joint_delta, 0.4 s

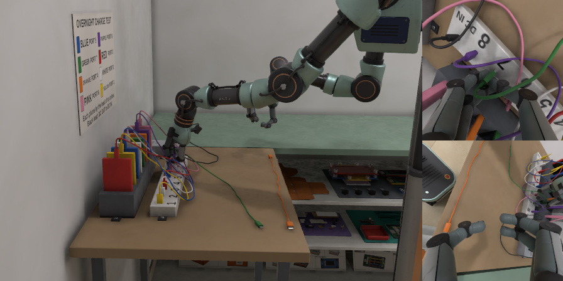R joints 0 6 103 43 -92 -43, 446 -123 999, 13 61 -78, 61 57 55, 22, tips 0 -20 130, 12 19 131, -12 19 130. L joints 33 -6 48 0 -61 -27, 655 149 913, 34 -11 -93, -81 47 -35, 0, tips 0 1 140, 12 -13 148, -12 5 142. Torso joints 909. Base. Camera -14 1447 1398, 36 -89 -27, -92 -38 1

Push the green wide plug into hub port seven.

R499500503500499501501t500500500i500500500m500500500 L489499522498490500501t500480487i500531484m500515491 B500500500
